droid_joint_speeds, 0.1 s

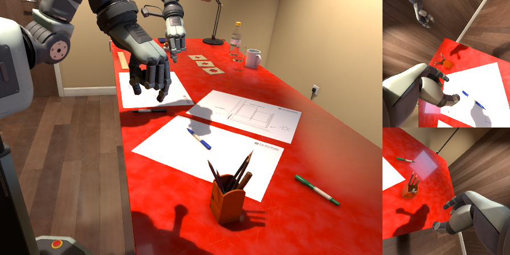R joints 143 -14 54 61 62 -32 -12, 559 61 322, 0 0 -100, 100 0 0, 22, tips 13 15 105, 13 63 105, 5 37 62, -9 33 55. L joints 163 17 -64 100 -75 -42 -54, 381 423 272, 10 1 -100, -67 74 -6, 23, tips 13 -14 105, 13 -64 105, 5 -37 62, -9 -34 56. Torso joints 785. Camera 845 -316 525, -40 77 -50, 87 50 7

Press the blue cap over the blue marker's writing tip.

[0.00, 0.00, -0.01, -0.01, 0.00, -0.01, -0.01, 0.77, -0.001, -0.029, 0.000, 0.000, -0.025, 0.000, 0.000, 0.000, 0.000, 0.000, 0.000, 0.000, -0.44, 0.69, 0.67, -0.66, 0.01, -0.48, -0.74, 0.80, -0.011, 0.150, 0.020, -0.010, -0.122, 0.020, -0.010, 0.000, 0.010, 0.000, 0.000, 0.000, -0.003]
